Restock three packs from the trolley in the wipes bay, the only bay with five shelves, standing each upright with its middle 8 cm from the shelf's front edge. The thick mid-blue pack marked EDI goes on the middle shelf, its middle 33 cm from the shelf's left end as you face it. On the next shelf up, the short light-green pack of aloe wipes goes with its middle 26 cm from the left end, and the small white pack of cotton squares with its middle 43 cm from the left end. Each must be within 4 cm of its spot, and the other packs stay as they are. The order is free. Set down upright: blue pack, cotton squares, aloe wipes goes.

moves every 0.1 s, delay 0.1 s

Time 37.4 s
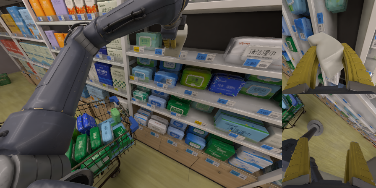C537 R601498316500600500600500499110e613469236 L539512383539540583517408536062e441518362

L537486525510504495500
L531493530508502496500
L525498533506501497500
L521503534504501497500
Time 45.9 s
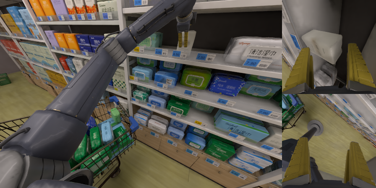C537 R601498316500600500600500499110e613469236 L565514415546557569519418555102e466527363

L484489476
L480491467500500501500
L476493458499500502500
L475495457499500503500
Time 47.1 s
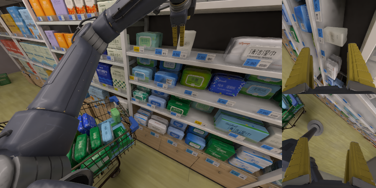C537 R601498316500600500600500499110e613469236 L548508387544558569522419555102e448515361

L484519502498493496497
L475530503498488493500
L471536503497485492500
L468540503496484491500
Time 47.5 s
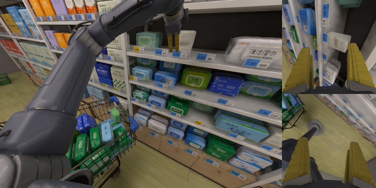C537 R601498316500600500600500499110e613469236 L541517388539557573509419558100e442517362

L467541503496484490500
L466541504496483490500
L466541503496483490500
L466541503496483490500
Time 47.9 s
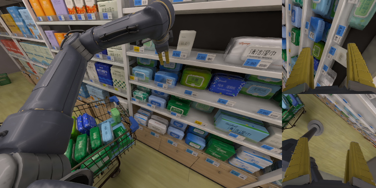C537 R601498316500600500600500499110e614469236 L527533390530555578483423561099e430522363

L466541503496483490497
L466541504496483491500
L467541503496483491500e480516499
L467541503496483490497
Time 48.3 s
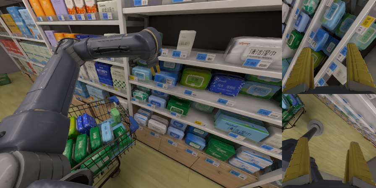C537 R601498316500600500600500499110e614469236 L513550391519556581459430558097e420528363

L467541503496483490497
L466541503496483490500
L466542503496483490500
L466541503496483490500
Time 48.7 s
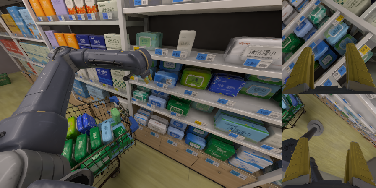C537 R601498316500600500600500499110e614469236 L499567392508558581436441549094e411535362

L467541503496483490500
L467541502496483490500
L466541503496483490496
L466541503496484490500
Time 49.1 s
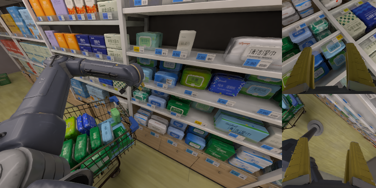C537 R601498316500600500600500499110e614469236 L486584393498562579418454534094e403543360

L466542502496484490500
L467541502496483490500
L467541502497483491500
L467541503497483491500
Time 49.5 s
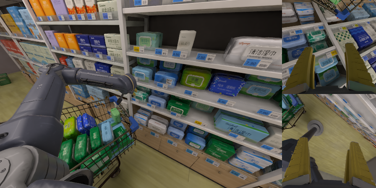C537 R601498316500600500600500499110e614469236 L472601395489567574407468515090e394552357

L466541502496483490497
L466541503496483489500
L467541502497484490500
L467541502497484490500
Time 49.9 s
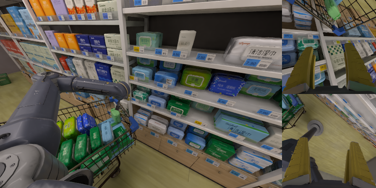C537 R601498316500600500600500499110e614469236 L458618396482573566402482493088e385560352

L467541502497484490497
L467542503497484490500
L469544503497484490500
L473546503498486492500
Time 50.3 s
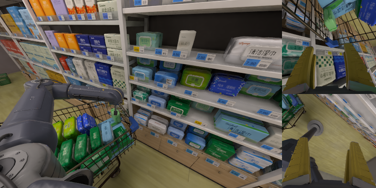C537 R601498316500600500600500499110e614469236 L445635397478578559404494471085e377566346

L478548503499489493500
L485548504500492495500e501514498
L490549505500494497500e506515502
L496548505501497499500e511519505
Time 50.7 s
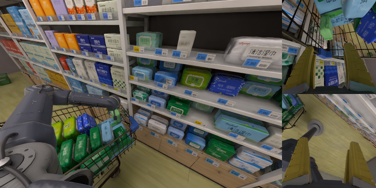C537 R601498316500600500600500499110e614469236 L437655399476581554410502457085e375572343

L498548505502499500500e513522506
L501546505503500501500e516523507
L503546505504500501500e518525507
L504545506503501501500e519526506
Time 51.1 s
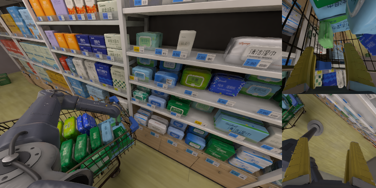C537 R601498316500600500600500499110e613469236 L436674401475579556411503455085e380581345

L503544505503502501500e518525504
L502541506e516522503
L501536505501502500500e513519502
L499528505500502500500e509514500
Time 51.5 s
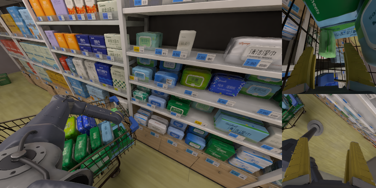C537 R601498316500600500600500499110e613469236 L437692403474577559410503457085e388591347

L499521503500503500500e506510500
L499511502
L500504500
hold
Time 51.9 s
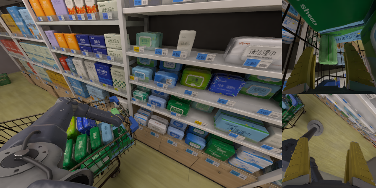C537 R601498316500600500600500499110e613469236 L437699405476577560409503459085e391596347

hold
hold
L498501504500501500503
L495502508500502500506
L494502511500503500500
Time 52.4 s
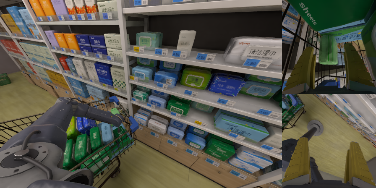C537 R601498316500600500600500499110e613469236 L436699406477577560408503460086e391596347

L494502511500503500500
L494501511500503500500
L493500513500503500500
L493500514500503500500
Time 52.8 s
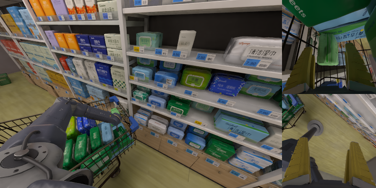C537 R601498316500600500600500499110e614469236 L434700409480577561407503465091e390595347

L493499514500503500500
L492499515
L491499516500500500500
L491500515
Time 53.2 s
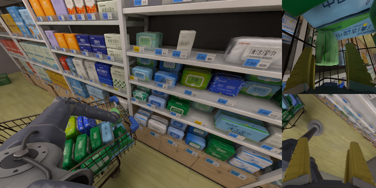C537 R601498316500600500600500499110e614469236 L431700414482577562405503469091e388594347

L490500516500499500460e503496504
L491500515500499500460
L491500514500499500460
hold
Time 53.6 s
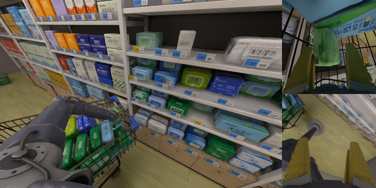C537 R601498316500600500600500499110e613469236 L428700418483577562405504470092e388593347

L496501505499498500460
L497500502500498500460
L496501502500498501466
hold
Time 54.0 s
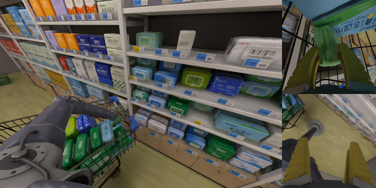C537 R601498316500600500600500499110e613469236 L427700421483576562405504469052e389593348

hold
hold
L497501501
hold
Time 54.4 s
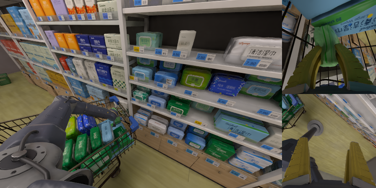C537 R601498316500600500600500499110e613469236 L427700421483576562405504469036e389593348

L497501500500499500493
hold
L497500501
L497500501499500501504
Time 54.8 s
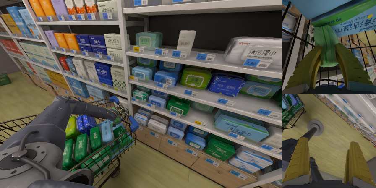C537 R601498316500600500600500499110e613469236 L427700421483576562405504469035e389593348

hold
hold
L498492499
L498482497
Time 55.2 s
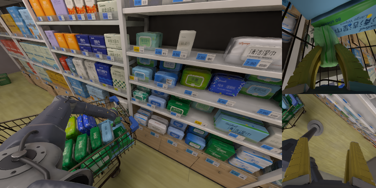C537 R601498316500600500600500499110e613469236 L427700420483577562405504469034e389593348

L498473496500499500504
L499469495
L500464495e485479496
L501460493e484477496
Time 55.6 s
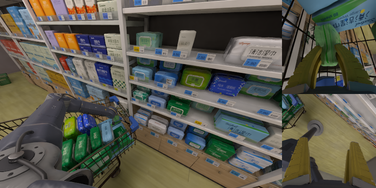C537 R601498316500600500600500499110e614469236 L426690418483577561405504468034e384588346

L502455492499500500500e483475494
L502452491498500500500e481475492
L502448491497500499500e481474491
L503446490497500499500e482475490
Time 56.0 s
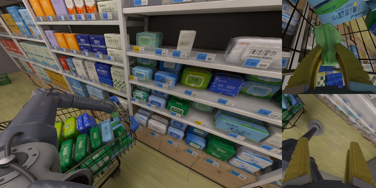C537 R601498316500600500600500499110e614469236 L427672415483578560405503468034e377578344

L503446490497500499500e483476489
L503446490497500499500
L503450491497500499500
L503457492
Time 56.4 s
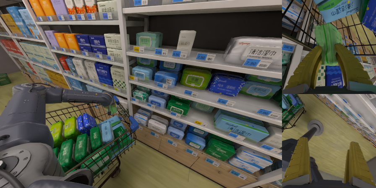C537 R601498316500600500600500499110e614469236 L428650411485581556405504468034e369568339

L502468495498500500500
L502477496
L501487498
hold
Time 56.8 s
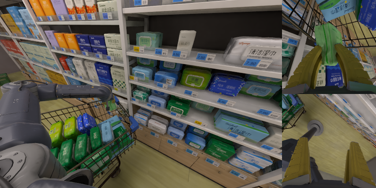C537 R601498316500600500600500499110e614469236 L429638408485583554405504469034e366563336

hold
hold
hold
hold
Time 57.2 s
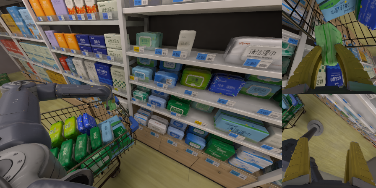C537 R601498316500600500600500499110e613469236 L429638408485583554405503468034e366563336

hold
hold
hold
hold
hold
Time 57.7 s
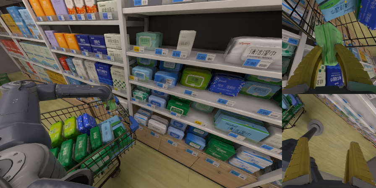C537 R601498316500600500600500499110e614469236 L429638408485583554405503468034e366563336

hold
hold
hold
hold
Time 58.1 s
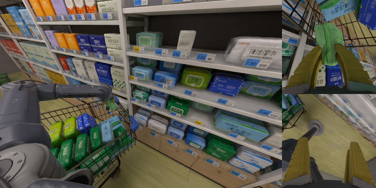C537 R601498316500600500600500499110e614469236 L429638408485583554405503468034e366563336

hold
hold
L500499500500500500506
hold
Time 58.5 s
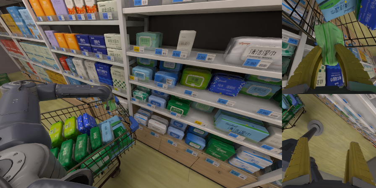C537 R601498316500600500600500499110e614469236 L429638408485583554405504468034e366563336

hold
hold
hold
hold
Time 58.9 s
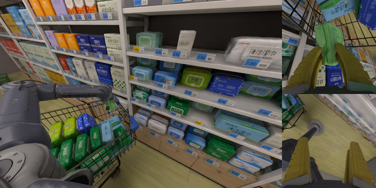C537 R601498316500600500600500499110e614469236 L429638409485583554405504468035e366563336

hold
hold
hold
hold
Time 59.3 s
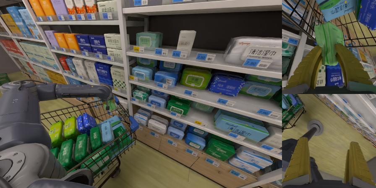C537 R601498316500600500600500499110e613469236 L429638409485583554405504468035e366563336

hold
hold
hold
hold
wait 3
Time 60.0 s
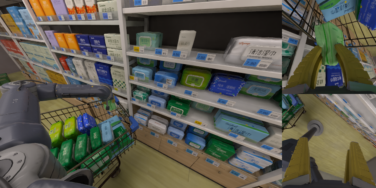C537 R601498316500600500600500499110e613469236 L429638409485583554405504468035e366563336

L500499500501500501490
hold
hold
L500499499500500500500
hold
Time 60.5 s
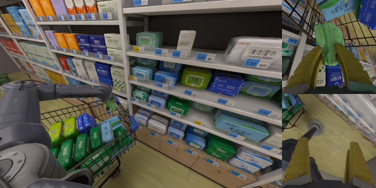C537 R601498316500600500600500499110e613469236 L429638409485583554405503468031e366563336

hold
L500499500500500500494
hold
hold
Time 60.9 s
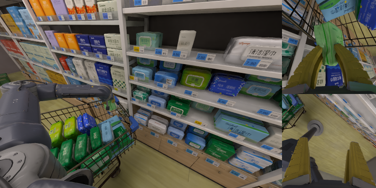C537 R601498316500600500600500499110e613469236 L429638408485583554405503468029e366563336

hold
hold
hold
hold
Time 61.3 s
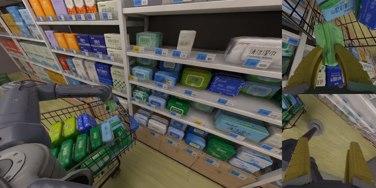C537 R601498316500600500600500499110e613469236 L429638408485583554405503468029e366563336

hold
hold
hold
hold
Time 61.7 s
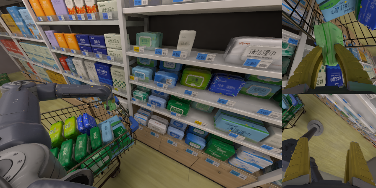C537 R601498316500600500600500499110e613469236 L429638408485583554405503468029e366563336

hold
hold
hold
L506488498502502500500
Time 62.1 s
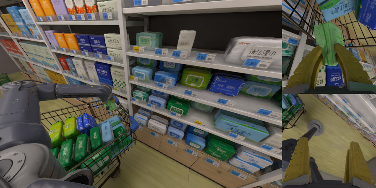C537 R601498316500600500600500499110e613469236 L429638408485583554405503468029e366563336

L513475496503505500500
L521462494504508500500
L526455493505510500500
L529451492506512501500e500487500
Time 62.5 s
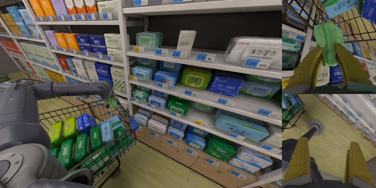C537 R601498316500600500600500499110e614469236 L435627407490581558403505476029e365561335

L529449492506512501500e501485501
L529449492505512500500
L529449492505511500500
L529450492506511500500
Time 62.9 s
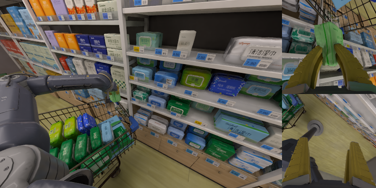C537 R601498316500600500600500499110e613469236 L446607403500576565400506493029e365556336

L529449492506512500500
L528450492506512500500
L529449492505512500500
L529450492505511500500e509482507
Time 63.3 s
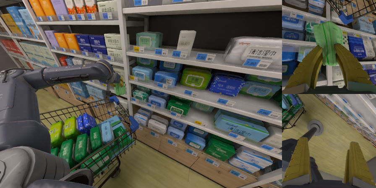C537 R601498316500600500600500499110e614469236 L458586400511571569401505510029e368551338

L529449492506512500500e510480507
L529449491506512499500
L529449491506512499500
L529450492506512500500
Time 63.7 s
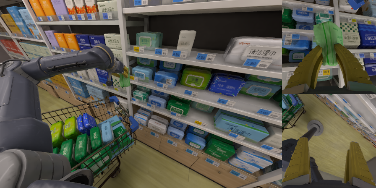C537 R601498316500600500600500499110e613469236 L470566396523566571404505527029e372544341

L529450492506512500500
L529449492506512500500
L529449491506511499500
L529450491506511499500
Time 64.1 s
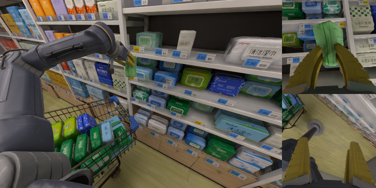C537 R601498316500600500600500499110e613469236 L482546393535561571410502543029e378536344

L529450491506512499500
L529449492506512500500e517477505
L529449492506512500500
L531451496507510499500
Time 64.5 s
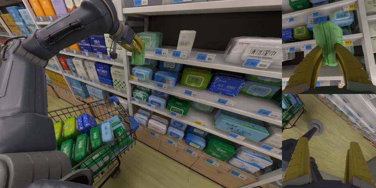C537 R601498316500600500600500499110e614469236 L494525389547556569418498557029e386527347

L533456501508508497500
L533463508508506497500
L530470512508504496500
L524479513507501496500
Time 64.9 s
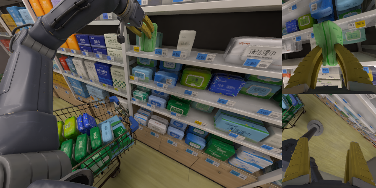C537 R601498316500600500600500499110e613469236 L507508390555548568424494565029e396519351

L517487511505500497500
L509493505
hold
hold
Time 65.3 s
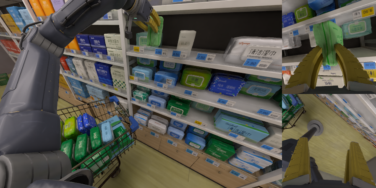C537 R601498316500600500600500499110e613469236 L513504394557543570425493565029e403518354

hold
hold
L500499500501500499500
hold
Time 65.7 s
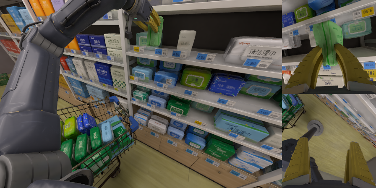C537 R601498316500600500600500499110e613469236 L513504394557543570425493565029e403518354

L504500507
L509500517502500500500
L516501528502500499500
L520501534503500498500
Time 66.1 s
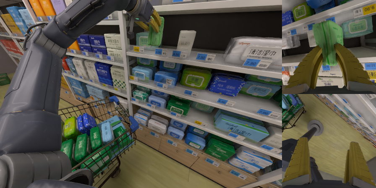C537 R601498316500600500600500499110e613469236 L516504398557542571425493565029e405519355

L521501537
L522500538503500498500
L521500537
L519500535503500499500
